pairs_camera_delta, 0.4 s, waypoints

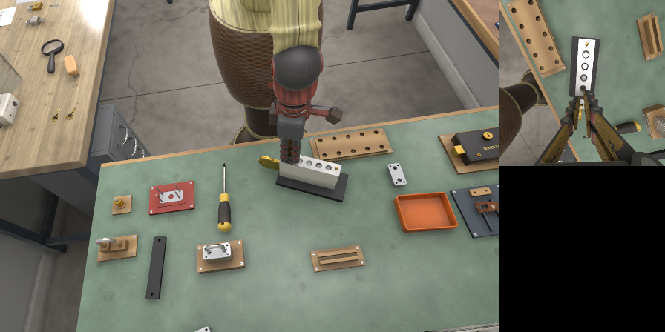R 101 -31 741, 8 49 87, -21 86 -46, 9. Base. Camera 753, -9 -49 -87

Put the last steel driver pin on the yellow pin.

position x=+1 y=+1 z=+2 rotation rx=+0.1 ry=+0.0 rz=+0.0 grip=+10 | base forward=+0 left=+0 turn_left=+0.0
